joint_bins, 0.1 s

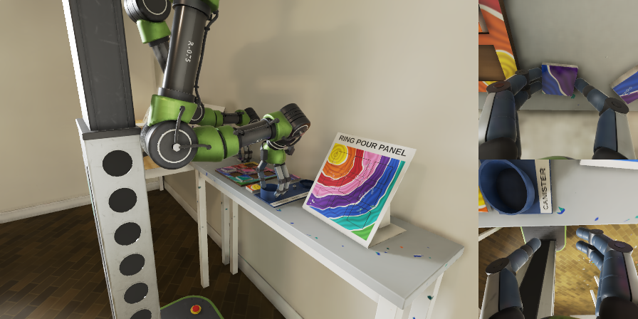R joints 4 -23 122 41 -101 91, 313 -165 88, 0 0 -100, 6 -100 0, 55, tips 0 -37 145, 12 36 147, -12 36 147. L joints 7 15 72 -39 -79 -98, 556 342 18, 0 -2 -100, 11 99 -2, 49, tips 0 34 145, 12 -33 147, -12 -32 147. Torso joints 762. Base. Camera -198 -737 420, 53 79 -30, 83 -56 0

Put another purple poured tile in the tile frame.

128 128 128 128 128 128 113 128 128 128 128 128 128 128 128 128 128 128 129 128 128 128 66 128 127 128 128 129 128 128 129 128 128 128 128 128
